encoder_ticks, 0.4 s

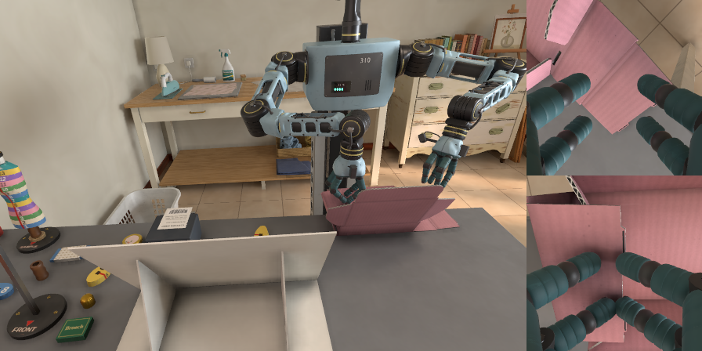R joints 64 26 -72 92 66 -99 -28, 476 -91 841, -1 -5 -100, 2 100 -5, 9, tips 18 -17 126, 19 9 125, -19 8 124, -19 -6 123. L joints 64 70 -80 125 74 -59 5, 432 183 853, 25 -33 -91, -59 70 -41, 32, tips 18 24 131, 19 -25 131, -19 -25 131, -19 26 131. Torso joints 656. Base. Camera 1236 -294 1332, -88 -3 -47, 0 100 -6
2781,2348,1225,3096,2805,924,1731,9,18,-17,126,19,9,125,-19,8,124,-19,-6,123,2779,2848,1140,3472,2886,1374,2105,32,18,24,131,19,-25,131,-19,-25,131,-19,26,131,656,0,0,2048

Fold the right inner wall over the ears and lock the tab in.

2777,2357,1228,3106,2804,932,1731,7,18,-14,129,19,13,128,-19,10,128,-19,-10,127,2779,2849,1140,3474,2886,1374,2109,22,19,22,131,19,-22,131,-19,-22,131,-19,23,131,657,0,0,2048
